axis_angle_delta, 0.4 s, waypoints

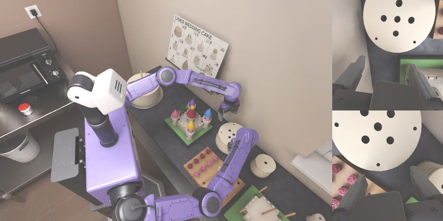R 662 -55 146, 19 15 -97, 94 -31 14, 89. L 679 131 207, 12 -5 -99, -98 -15 -11, 89. Base. Camera 169 -377 1073, 16 59 -79, 96 -28 -2

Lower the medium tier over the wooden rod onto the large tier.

right position: 0.0 0.1 0.0; rotation: 0.49 -0.71 -0.50 0.1
left position: 1.8 0.6 -5.9; rotation: 0.05 -0.15 -0.99 11.8
base: 0.0 0.0 0.0
